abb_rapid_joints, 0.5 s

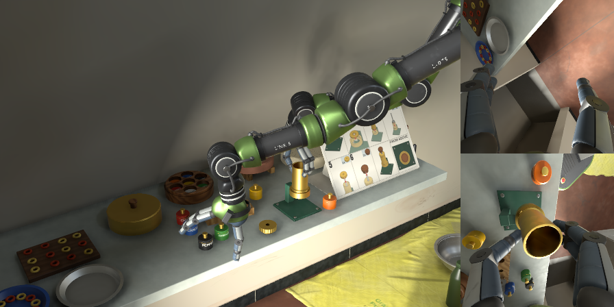R joints -17 20 70 -21 -76 -121, 579 -70 155, -20 17 -97, -76 60 26, 46, tips 0 -31 144, 12 32 146, -12 32 146. L joints 23 56 21 -4 -87 -23, 733 484 240, 48 0 -88, -88 0 -48, 126, tips 0 75 145, 12 -74 147, -12 -74 147. Torso joints 826. Base. Camera 392 1576 1061, 22 -86 -45, -97 -23 -4
T_ROB_R: MoveAbsJ [-17.4,20.3,69.5,-20.8,-75.7,-121.3], vmax, fine, tool0;
T_ROB_R: g_MoveTo 45.6;
T_ROB_R: Set_thumb [0.0,-30.9,143.9];
T_ROB_R: Set_index [11.5,31.7,146.2];
T_ROB_R: Set_middle [-11.5,31.9,146.4];
T_ROB_L: MoveAbsJ [23.3,55.9,20.7,-4.5,-87.0,-22.7], vmax, fine, tool0;
T_ROB_L: g_MoveTo 126.1;
T_ROB_L: Set_thumb [0.0,75.2,145.4];
T_ROB_L: Set_index [11.5,-74.1,146.5];
T_ROB_L: Set_middle [-11.5,-74.1,146.5];
Set_torso [826.1];
Set_base [0.0,0.0,0.0];

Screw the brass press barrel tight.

T_ROB_R: MoveAbsJ [-17.7,21.9,67.0,-20.5,-103.2,-56.1], vmax, fine, tool0;
T_ROB_R: g_MoveTo 30.7;
T_ROB_R: Set_thumb [0.0,-1.5,133.5];
T_ROB_R: Set_index [11.5,8.2,139.7];
T_ROB_R: Set_middle [-11.5,7.4,139.4];
T_ROB_L: MoveAbsJ [23.3,55.9,20.8,-4.5,-87.0,-22.7], vmax, fine, tool0;
Set_base [-0.1,0.1,0.0];
